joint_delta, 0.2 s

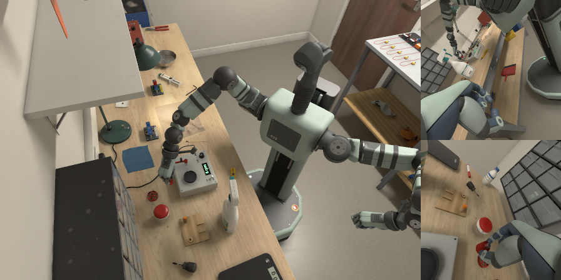R joints 147 4 -15 95 -25 -17 -18, 585 -245 118, 0 0 -100, 94 33 0, 6, tips 13 27 104, 13 53 105, 6 38 53, -9 36 47. L joints 57 116 139 111 84 -54 -149, 249 430 115, -1 0 -100, -34 94 0, 6, tips 14 -26 90, 15 -53 92, 5 -36 63, -9 -34 56. Torso joints 668. Base. Camera 924 238 1115, -48 -39 -79, -65 76 2

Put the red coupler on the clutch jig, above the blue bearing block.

R530524454528515499499494t501512496i502488496m500500500r500500500 L499500500500500500500499t500500500i500500500m500500499r500500500 B500500500
